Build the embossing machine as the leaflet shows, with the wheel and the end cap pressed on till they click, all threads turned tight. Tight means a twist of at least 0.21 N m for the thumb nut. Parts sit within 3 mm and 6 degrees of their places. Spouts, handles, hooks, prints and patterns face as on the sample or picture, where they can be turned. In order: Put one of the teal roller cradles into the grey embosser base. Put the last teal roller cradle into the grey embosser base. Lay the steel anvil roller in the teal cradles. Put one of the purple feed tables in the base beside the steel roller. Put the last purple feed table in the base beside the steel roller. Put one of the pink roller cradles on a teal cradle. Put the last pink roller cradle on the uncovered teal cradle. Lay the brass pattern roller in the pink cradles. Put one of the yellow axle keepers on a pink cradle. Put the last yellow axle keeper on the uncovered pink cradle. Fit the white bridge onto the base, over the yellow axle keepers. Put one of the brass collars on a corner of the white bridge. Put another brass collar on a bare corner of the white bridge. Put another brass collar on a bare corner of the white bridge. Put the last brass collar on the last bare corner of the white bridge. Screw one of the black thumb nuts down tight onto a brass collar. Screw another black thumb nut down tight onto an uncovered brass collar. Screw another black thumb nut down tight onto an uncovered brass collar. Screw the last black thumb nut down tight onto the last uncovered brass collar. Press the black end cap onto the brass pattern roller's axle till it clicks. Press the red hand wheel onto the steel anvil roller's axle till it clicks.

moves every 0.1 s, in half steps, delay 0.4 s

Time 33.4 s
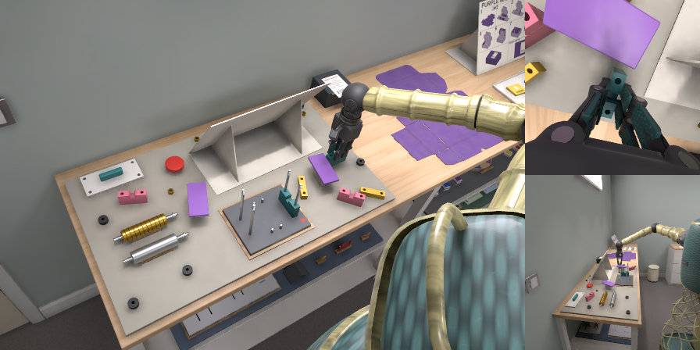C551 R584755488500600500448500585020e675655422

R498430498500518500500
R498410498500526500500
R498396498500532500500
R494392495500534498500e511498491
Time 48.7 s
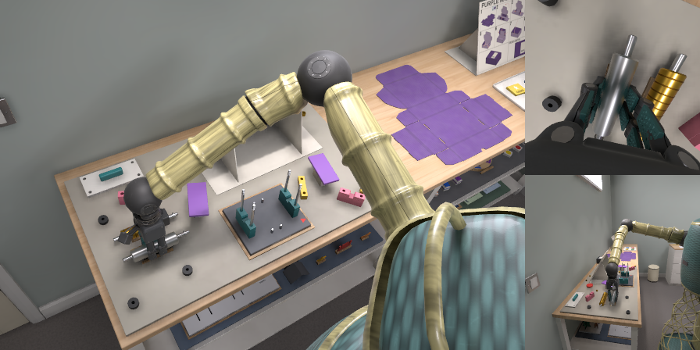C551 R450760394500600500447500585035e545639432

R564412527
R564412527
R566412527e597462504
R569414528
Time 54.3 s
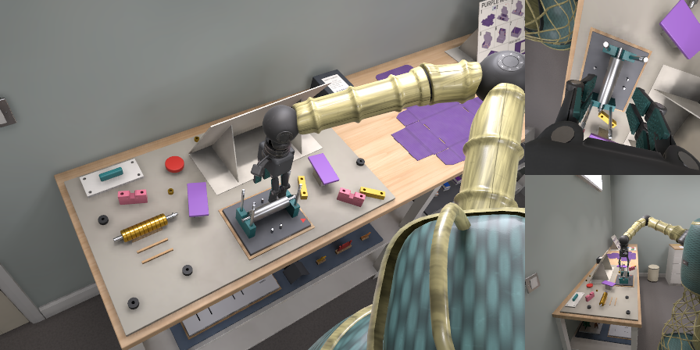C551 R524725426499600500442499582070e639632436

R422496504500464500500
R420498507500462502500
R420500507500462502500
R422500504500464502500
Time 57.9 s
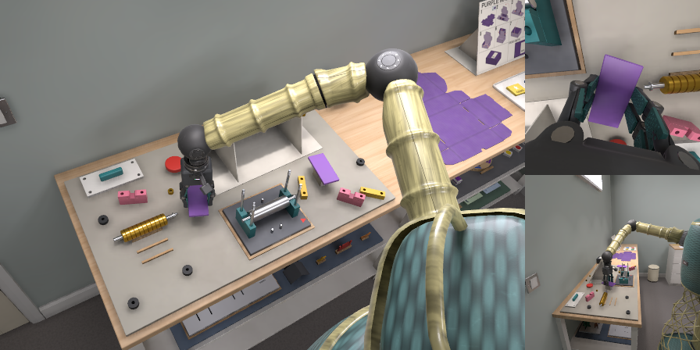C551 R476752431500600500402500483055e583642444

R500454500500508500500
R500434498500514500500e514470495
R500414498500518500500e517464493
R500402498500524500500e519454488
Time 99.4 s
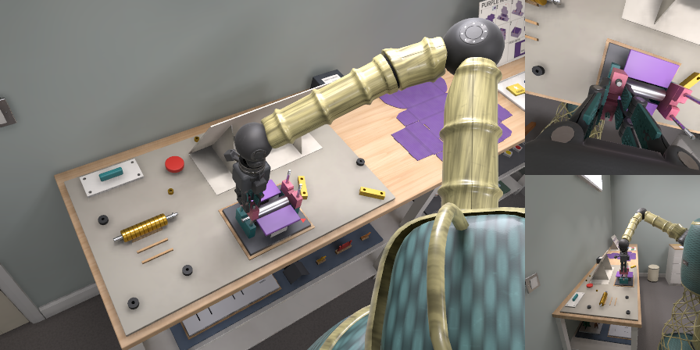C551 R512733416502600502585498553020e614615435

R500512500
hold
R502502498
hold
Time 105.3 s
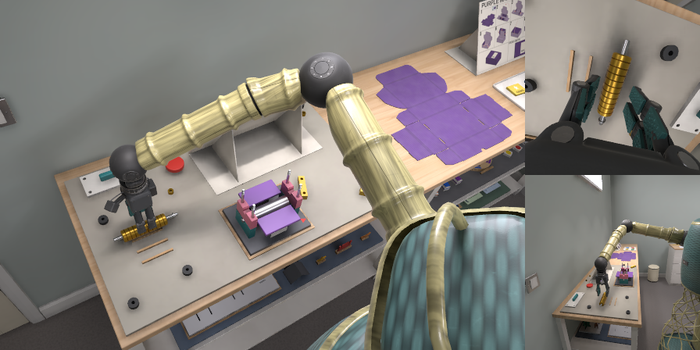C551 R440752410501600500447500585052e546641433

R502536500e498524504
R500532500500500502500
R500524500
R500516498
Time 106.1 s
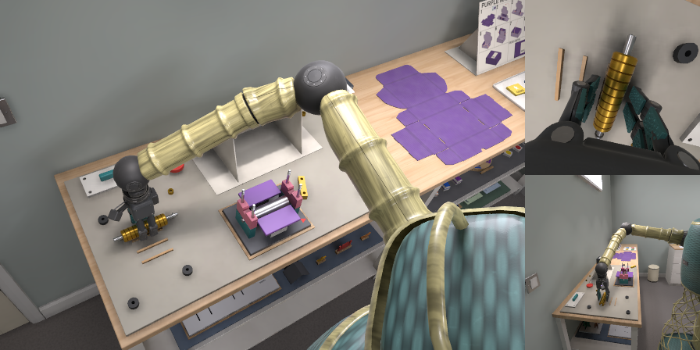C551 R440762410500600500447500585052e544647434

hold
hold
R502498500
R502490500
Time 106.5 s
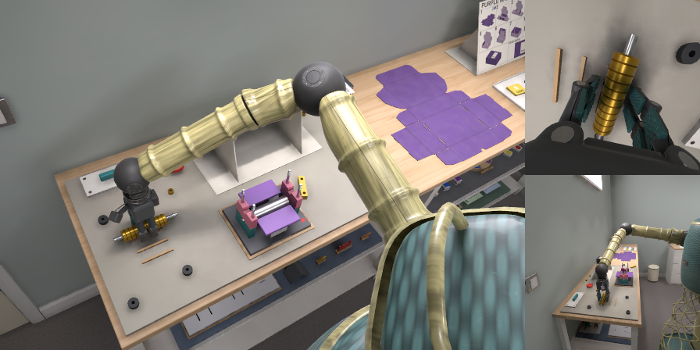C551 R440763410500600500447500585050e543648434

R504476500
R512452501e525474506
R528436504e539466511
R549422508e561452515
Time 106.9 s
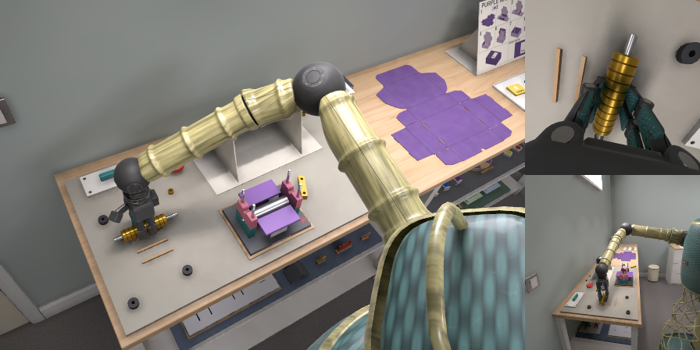C551 R440763410500600500447500585035e543648434

R567418513
R577418514
R579418514e589452513
R577418514e591458511
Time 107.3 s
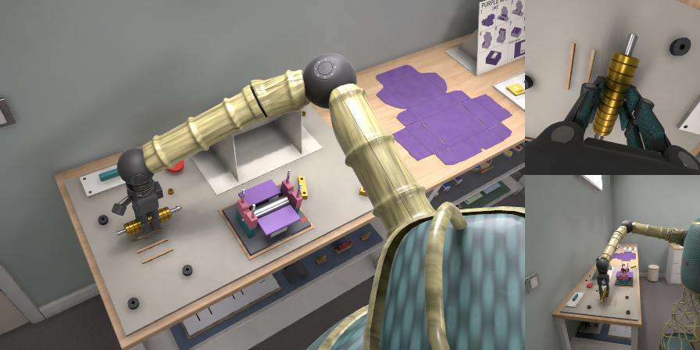C551 R445753411500600500447500585035e548643435

R578420516e593460506
R582424515e597464504
R588432515e600470502
R594444516e606478501
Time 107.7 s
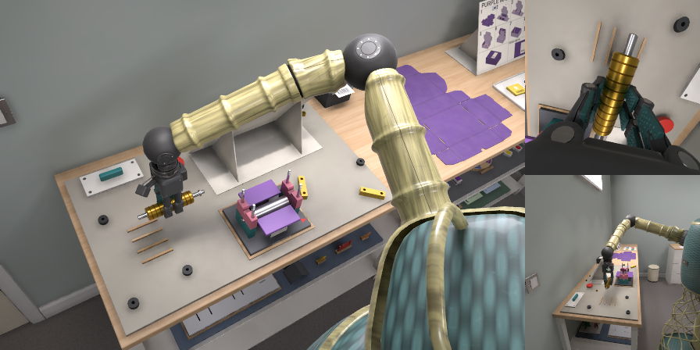C551 R462736414499600500447499585035e567631438

R600456518e610490499
R604470520e614498497
R608484521e616510494
R608496521e616520492
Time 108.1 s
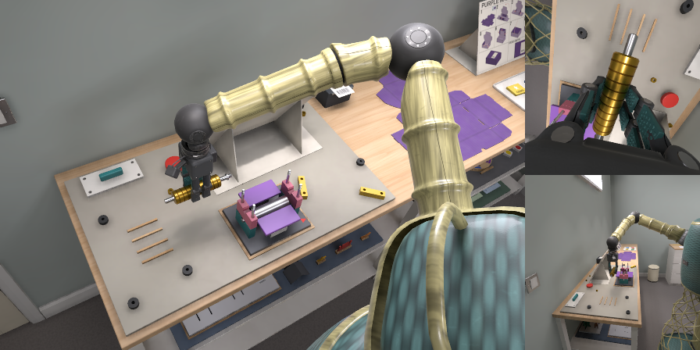C551 R480721417499600500446499584035e589623439

R608506519e616532490
R600514520
R590522517
R565540513
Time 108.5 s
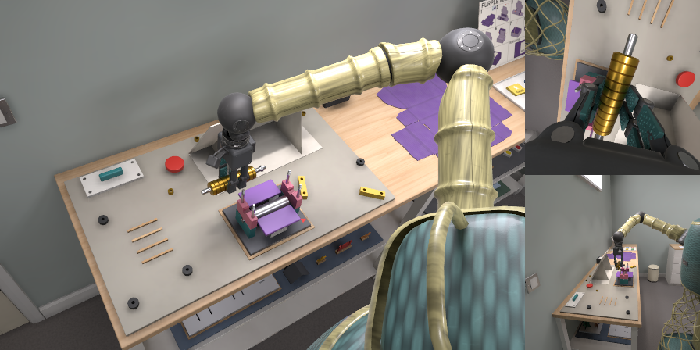C551 R503716422499600500447499585035e614623438

R541556507
R518560503e506530505
R506550500e497526508
R502532498
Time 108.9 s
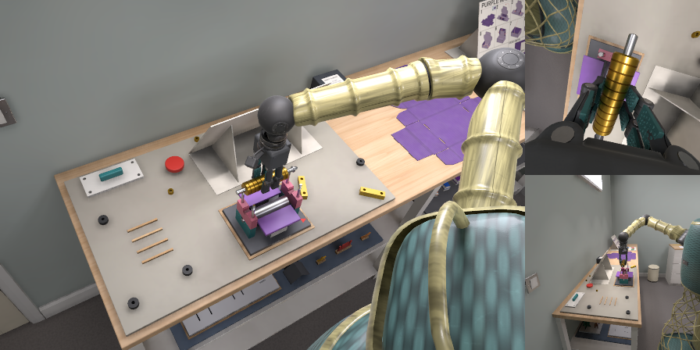C551 R524720426499600500447499585035e638630436

R500516498
hold
R498498498
hold
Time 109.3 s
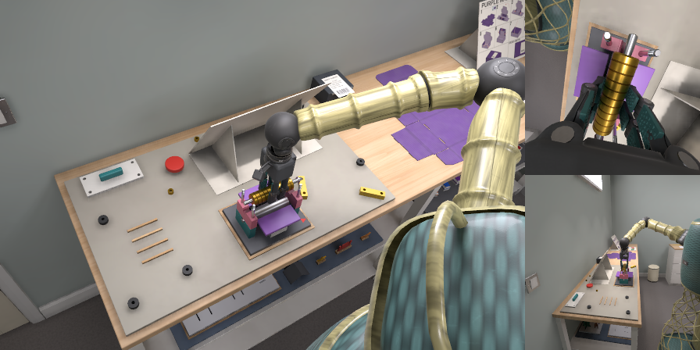C551 R527733427500600500446500584035e641637436

hold
hold
hold
hold
R500500498
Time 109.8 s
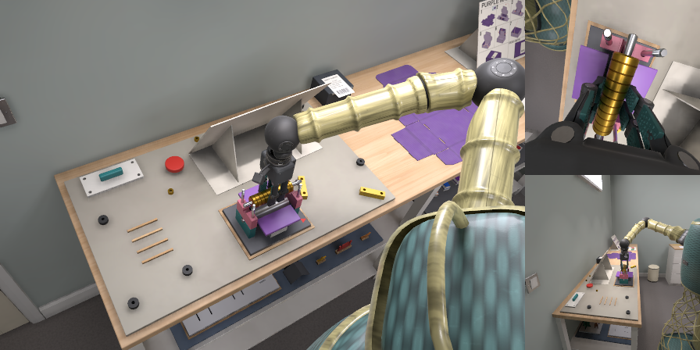C551 R527735426500600500447500585035e640637437

R500506500
R500512500
R500514498
R500520498
R500522498
R500518498
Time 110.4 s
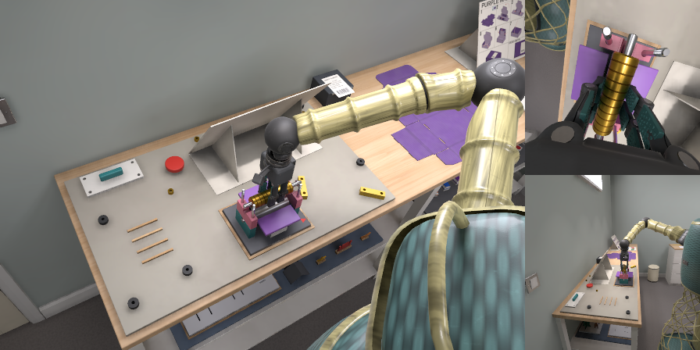C551 R527736427500600500447500584035e640638437

R500508498
R500500498
hold
hold
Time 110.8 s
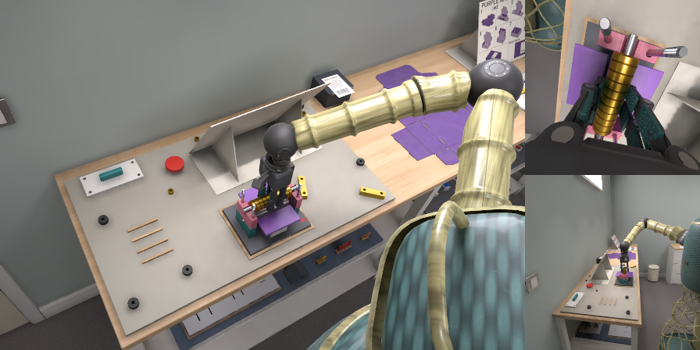C551 R527742427500600500447500585035e639639438

R500500498500500500513
hold
hold
hold
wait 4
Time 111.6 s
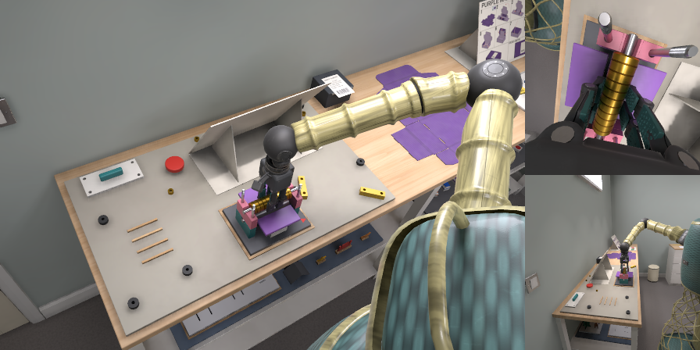C551 R527743426500600500447500585035e638639438

R498494500
R498484500
R500466498e512496495
R500448498
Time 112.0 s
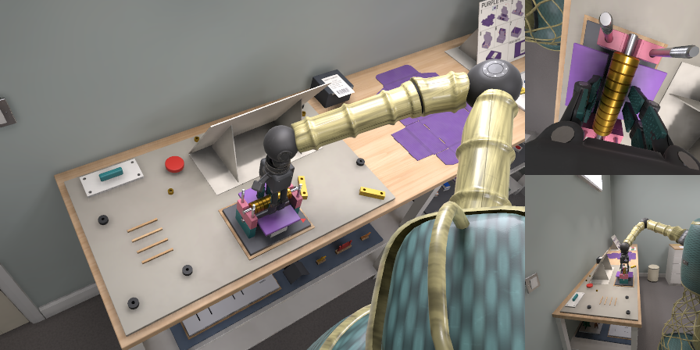C551 R528743426500600500447500585048e638639438

R504434504500498500488
R511424511500492498500
R520430522500484498500e541494483
R531448536500478500500
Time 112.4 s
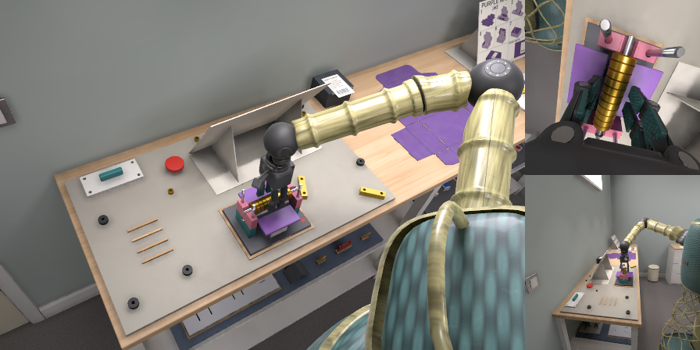C551 R527739426500600500447500585048e639639437

R544466547500472500500
R549472554500466498500
R548478552500464498500
R544486549500464500500
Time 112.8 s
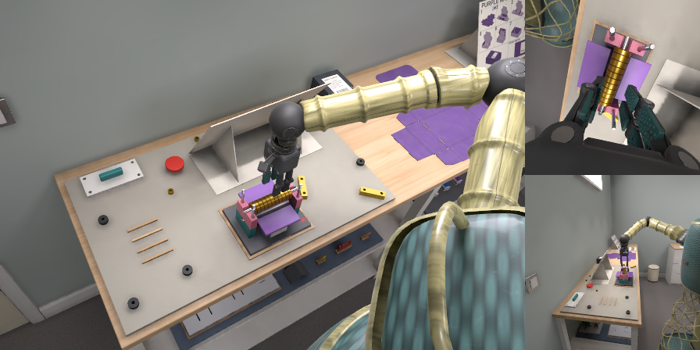C551 R530724429500600500441500581036e646635434

R542502543500464500500
R537516539502464498500e527532492
R531530534502464498500
R525542530500466500500
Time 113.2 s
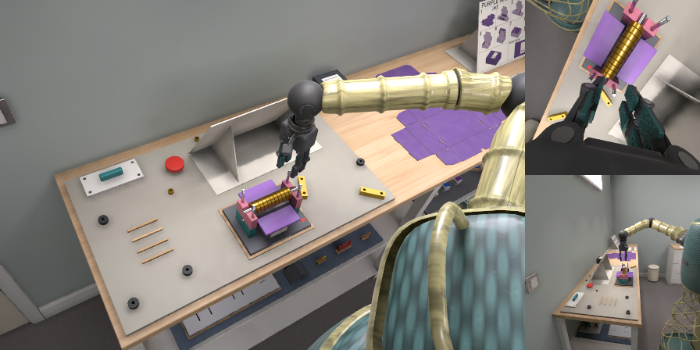C551 R540717440500600500424500565036e658640429

R520556524500466500500
R518568519502464500500
R515574515502464500500
R513574515500466500500
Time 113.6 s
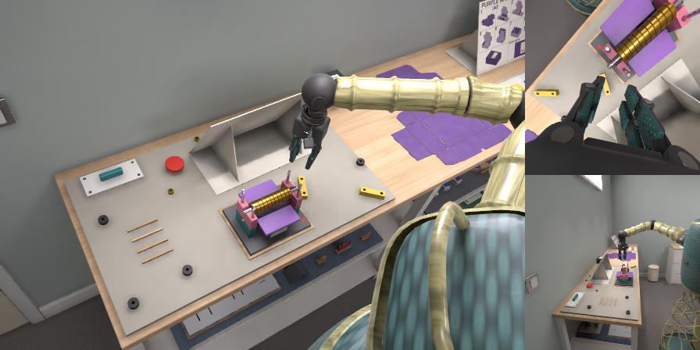C551 R548720449500600500409500541036e665646427

R513568513500468500500
R511560511502472500500
R509550507502478500500e496516504
R506544505500486500500e496516504
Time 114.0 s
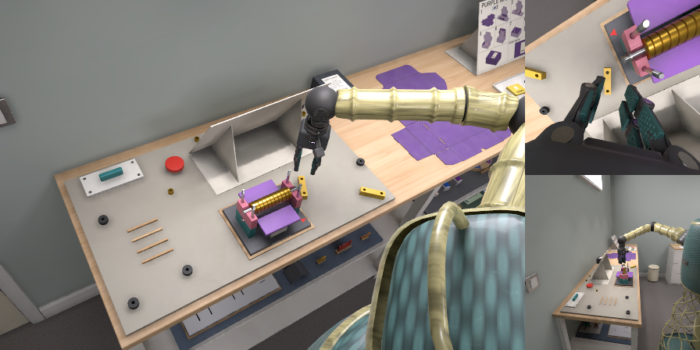C551 R553735454500600500401500515036e667650427

R502536502500492500500
R500524500
R500512498
hold
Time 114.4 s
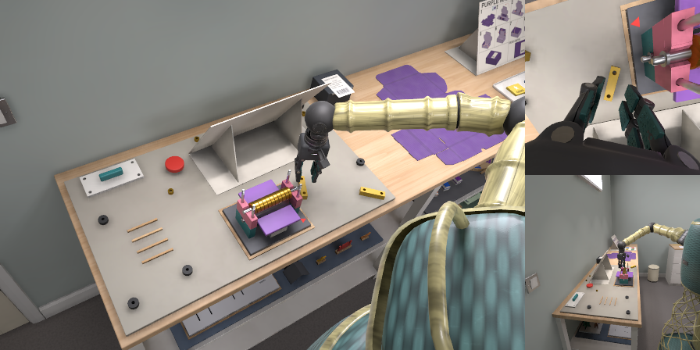C551 R555749457500600500400500494036e666653428

hold
hold
hold
hold
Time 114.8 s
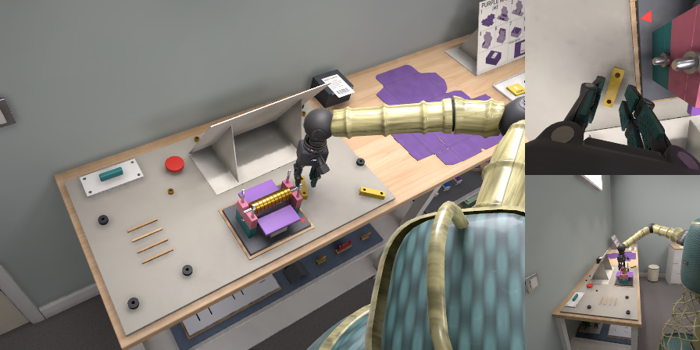C551 R556755457500600500400500490036e665654429

R498506500
R498516500
R498526498
R498530498
R500524498
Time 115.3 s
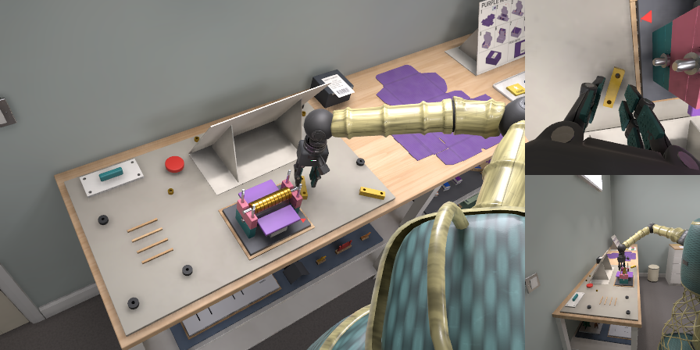C551 R556755457500600500400500490036e665655429

R500516500
R500508500
hold
hold
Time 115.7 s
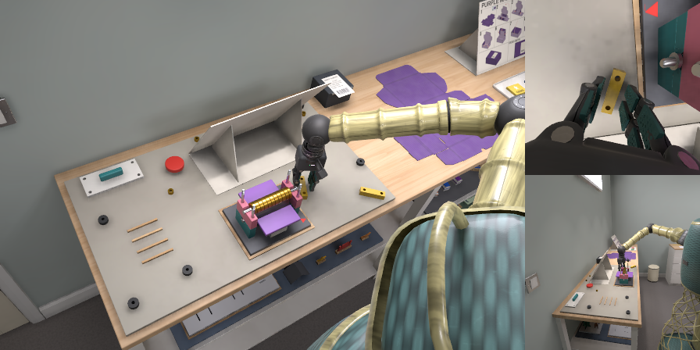C551 R555761457500600500400500490036e662655430

R500498498500500500473
hold
hold
hold
R498500500
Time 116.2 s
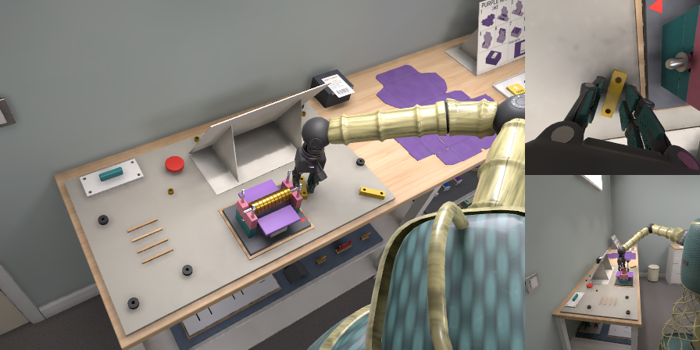C551 R555762457500600500400500490036e662655431

hold
R498496498
R500486498500498502500
R500470496500496502500
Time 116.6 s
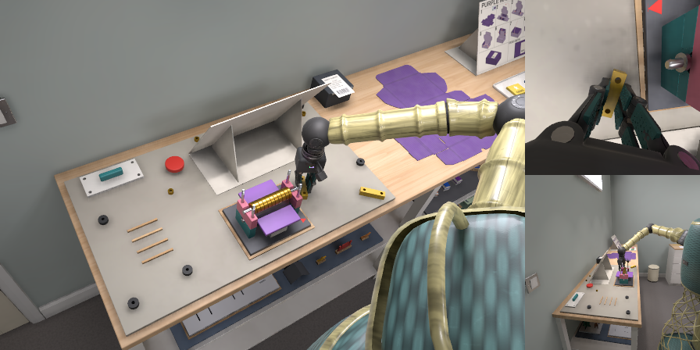C551 R555762457500600500400500490019e662655431

R498452494500492500500
R493432491500488498500e515492491
R489414485500482498500e517488489
R489404485500478500500e515486489
R491400483500478500500e513484489
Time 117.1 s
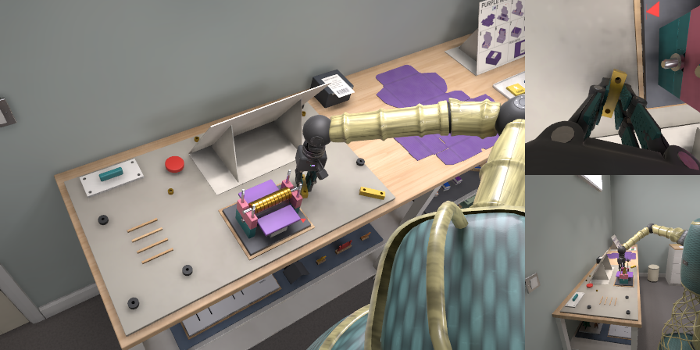C551 R555759457499600500401499489019e663655430

R491402483500478498500e509478491
R489406483498478498500e502482496
R482420477498480498500e494480500
R477442464500480500500e486478503
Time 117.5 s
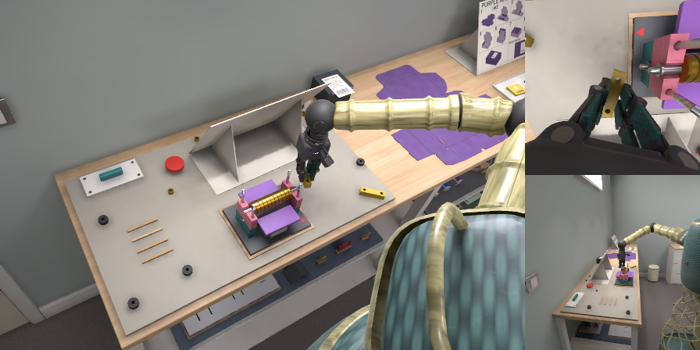C551 R554742455500600501403500476019e667653427

R472464450500480500500
R467480445500484500500
R468496448500486500500
R475508460498490500500
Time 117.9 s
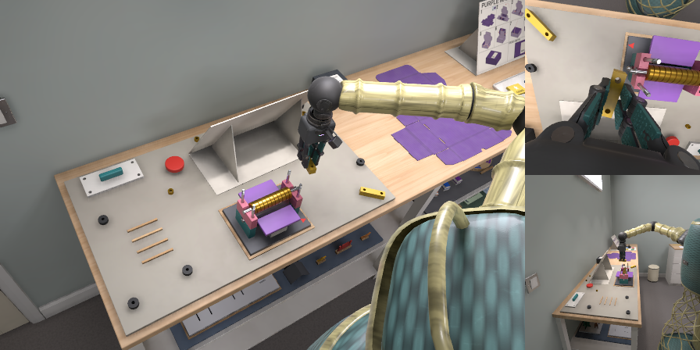C551 R552722451500600500408500461019e668649426

R486514475498494500500
R495514488
R498510496
hold
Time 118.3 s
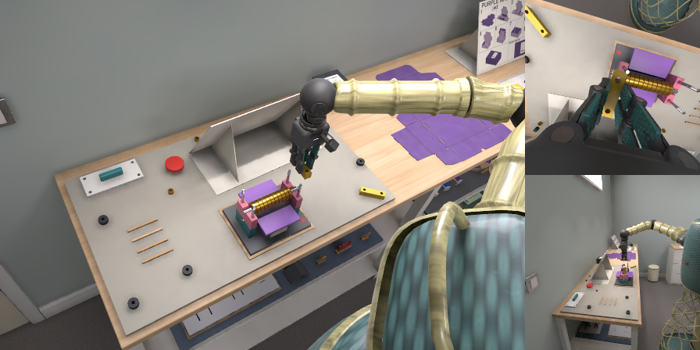C551 R545717440500600501414501449019e664644427

hold
hold
hold
hold
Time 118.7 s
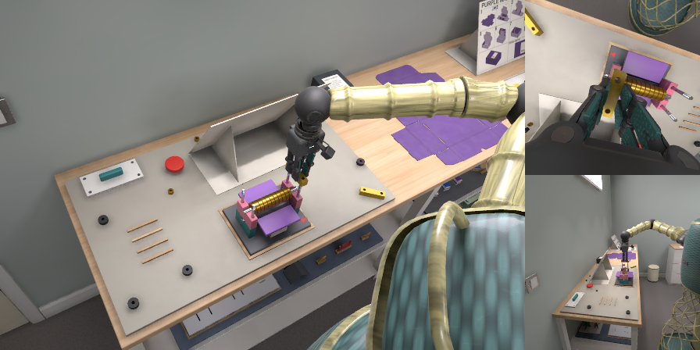C551 R543720436500600500415500447019e662643428

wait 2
R500500498
R500504498
R500508500
R500508500
R500508500
R498510498
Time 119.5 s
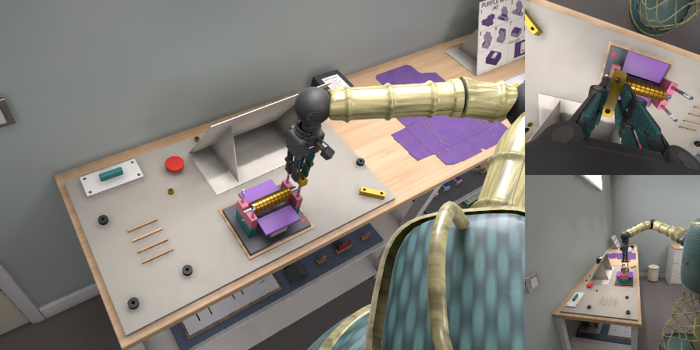C551 R543720436500600500415500447019e662643429

R498510498
R500510498
R500508500
R500508500
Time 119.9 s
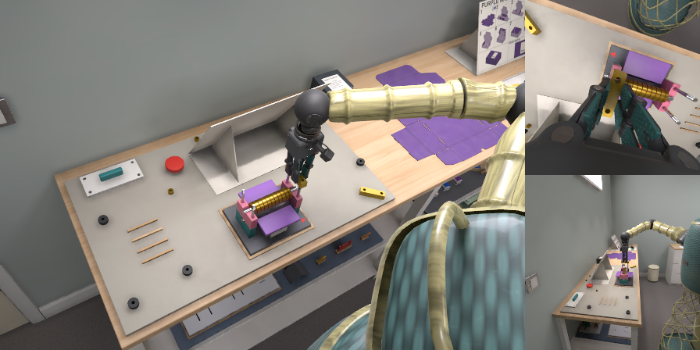C551 R543722436500600500415500447019e662643429

R500508498
R500510498
R498508498
R498508498
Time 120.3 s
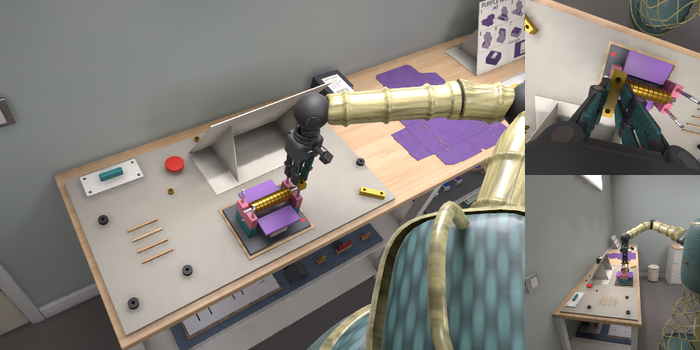C551 R543724437500600500415500447019e661644429

hold
R500502500
hold
hold
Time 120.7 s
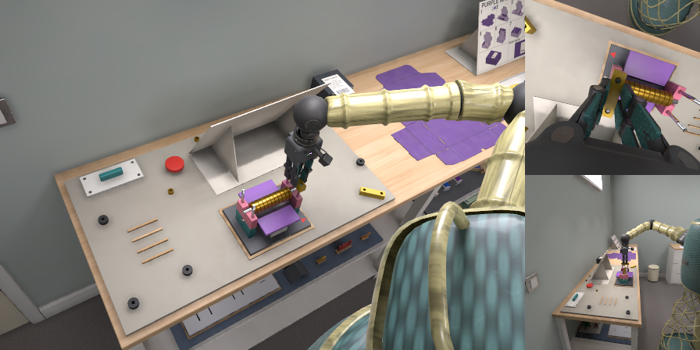C551 R543727436500600500415500447019e661644429

R500504498
R498512498
R498524500e496510504
R500530500e496514504
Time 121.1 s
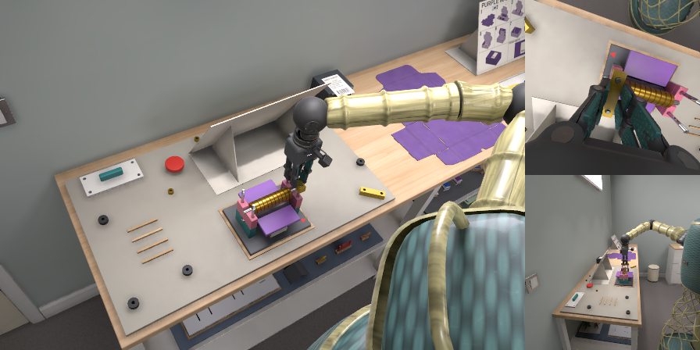C551 R543727436500600500415500447019e661644429

R500528498
R500520498
R500514498
R500508500
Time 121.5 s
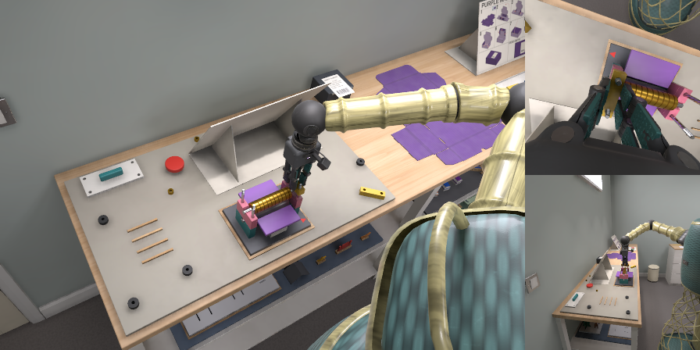C551 R543731436500600500415500447019e660645430

R500504500
hold
hold
R500500498500500500513
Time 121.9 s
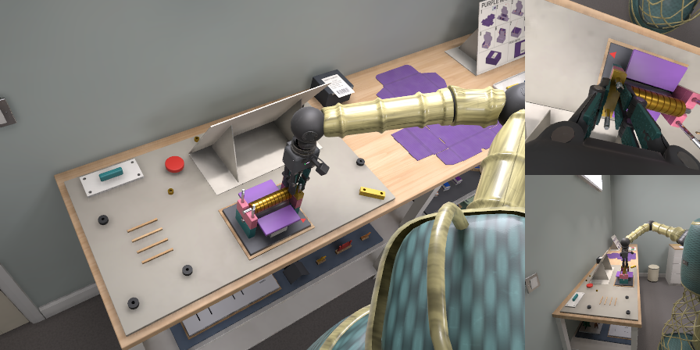C551 R543736436500600500415500447019e659647431

hold
hold
hold
R498494500
R498484500
